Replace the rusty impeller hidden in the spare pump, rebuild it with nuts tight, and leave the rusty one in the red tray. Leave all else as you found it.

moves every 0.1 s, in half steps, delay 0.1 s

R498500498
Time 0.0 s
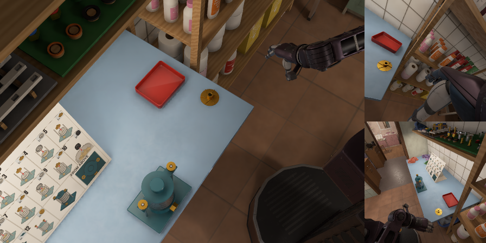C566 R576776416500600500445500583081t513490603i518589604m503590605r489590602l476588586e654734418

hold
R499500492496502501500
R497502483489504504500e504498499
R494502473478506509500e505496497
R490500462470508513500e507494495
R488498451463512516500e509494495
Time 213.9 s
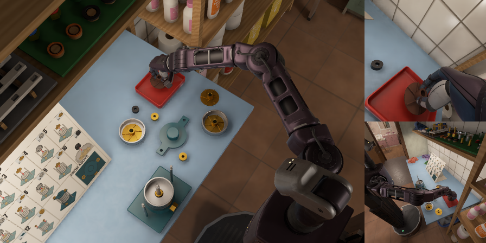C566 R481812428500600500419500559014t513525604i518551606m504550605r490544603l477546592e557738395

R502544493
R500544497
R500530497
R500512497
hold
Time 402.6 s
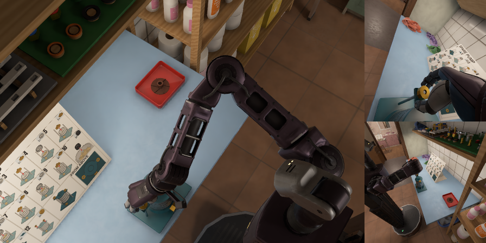C566 R473785310501600501409501458032t512517604i520561605m505562606r492534550l482534545e525712370

R497498497499438501500e506490500
R497498497499444501500r500500502l501499502e503544524
R497500497500434500500l500500501e503606545
R500500500500422500500r500500501l500500501e497628535
R501500501500410500500
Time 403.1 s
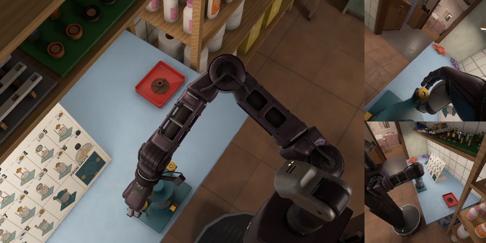C566 R472785310500600501447501415032t512517604i520561605m505562606r492533555l482533549e527718374

R501500499500400500500
R500500494500392500500e452546449
R500500494500390500500
R500500494500406500500
R502500496500446500500
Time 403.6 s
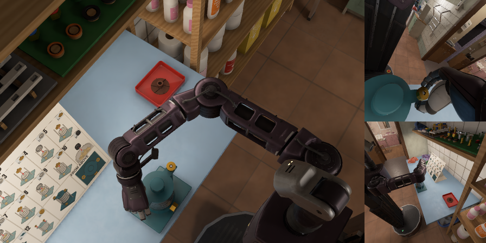C566 R472785310500600499533499406032t512517604i520561605m505562606r492533555l482533550e518737368

hold
hold
hold
hold
R500500497503500500500
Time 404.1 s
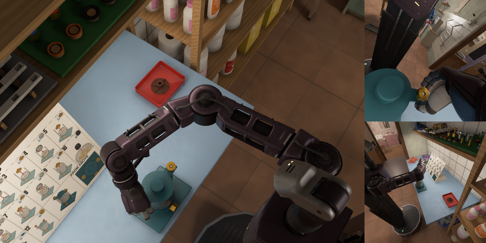C566 R472785310500600499547499412032t512517604i520561605m505562606r492533555l482533550e515737363

hold
Rt500505500i500495500m500495500e500488500
R500500500m500494500
Rt500505500i500495500m500494500
R501500499500502500500t500502500i500495500m500494500
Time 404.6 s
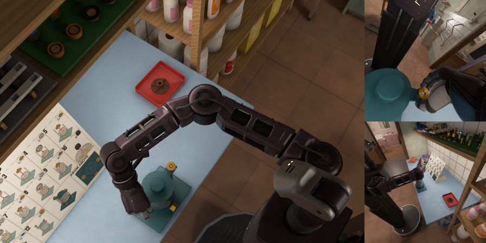C566 R472785310500600500547500412024t512520605i520557605m505557606r492533555l482533550e515735362

Rt500499500i500497500m500499499
R501500499500502500500t501505499m500497499
R500500500500508500500t501512497i499497498m500495497r500501498l500500498
R500500500501542501500t502515496i499495498m500493497r500500497
R501500499501580501500t501512497l501500498e541480557
